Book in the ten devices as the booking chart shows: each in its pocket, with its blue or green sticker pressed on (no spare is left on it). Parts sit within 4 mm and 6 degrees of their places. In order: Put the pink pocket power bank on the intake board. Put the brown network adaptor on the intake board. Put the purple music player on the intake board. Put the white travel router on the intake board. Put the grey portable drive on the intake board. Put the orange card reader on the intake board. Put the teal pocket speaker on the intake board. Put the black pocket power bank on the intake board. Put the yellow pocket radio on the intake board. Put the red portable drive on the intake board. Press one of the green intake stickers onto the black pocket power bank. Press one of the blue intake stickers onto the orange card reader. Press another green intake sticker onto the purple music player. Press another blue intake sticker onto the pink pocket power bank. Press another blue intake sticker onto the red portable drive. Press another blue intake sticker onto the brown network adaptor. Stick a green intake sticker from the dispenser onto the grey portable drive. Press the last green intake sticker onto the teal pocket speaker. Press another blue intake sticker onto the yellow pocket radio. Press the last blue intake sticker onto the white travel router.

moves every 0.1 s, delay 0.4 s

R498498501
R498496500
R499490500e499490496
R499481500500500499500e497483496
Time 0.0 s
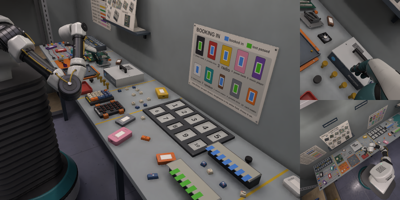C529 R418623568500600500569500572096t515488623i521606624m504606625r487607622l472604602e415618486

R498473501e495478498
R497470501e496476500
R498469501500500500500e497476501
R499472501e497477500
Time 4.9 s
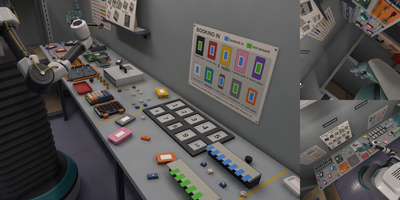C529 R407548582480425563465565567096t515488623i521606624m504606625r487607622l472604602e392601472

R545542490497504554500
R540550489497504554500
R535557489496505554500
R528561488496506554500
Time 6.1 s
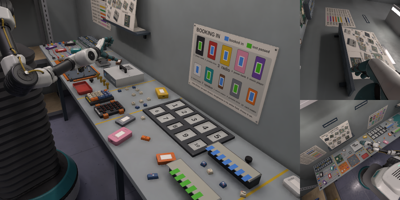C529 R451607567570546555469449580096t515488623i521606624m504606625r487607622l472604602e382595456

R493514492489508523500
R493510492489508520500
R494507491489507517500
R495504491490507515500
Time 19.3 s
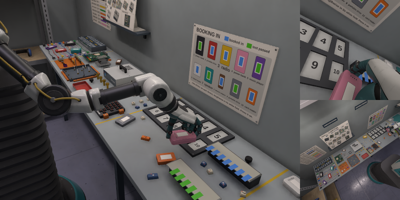C529 R533635431500600500597500523088t515495625i524598626m506598625r490543556l478542551e430594416

B507458557
B506463549
B504472537
B502482524
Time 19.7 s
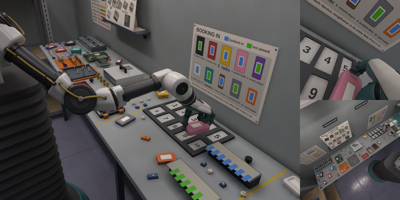C529 R550636447500600501593500537088t515495625i524598626m506598625r490543556l478542551e450593418

hold
R496495500
hold
hold
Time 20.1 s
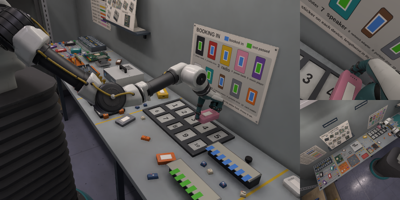C529 R563636468500600500586500551088t515495625i524598626m506598625r490543556l478542551e468594423

hold
hold
hold
hold
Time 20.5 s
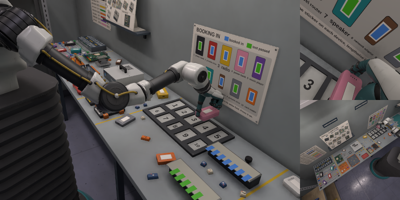C529 R563635470500600500585500552088t515495625i524598626m506598625r490543556l478542551e470594423

hold
hold
hold
R498507501496501494500
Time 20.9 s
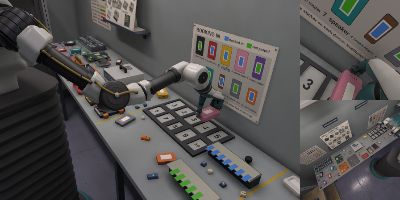C529 R564636470500600500585500552088t515495625i524598626m506598625r490543556l478542551e470594424

R497516503492502489500
R495523504492501489500
R496521502495501493500
R497517500498500497500
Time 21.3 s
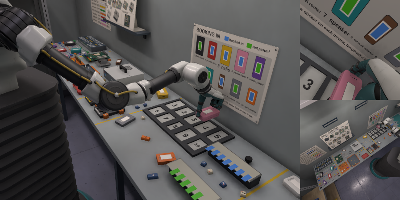C529 R564635470500600500585500552088t515495625i524598626m506598625r490543556l478542551e470594424

R498511500
R499506500500500499500
R499504500t503548497i499475501m499474498
R498502500
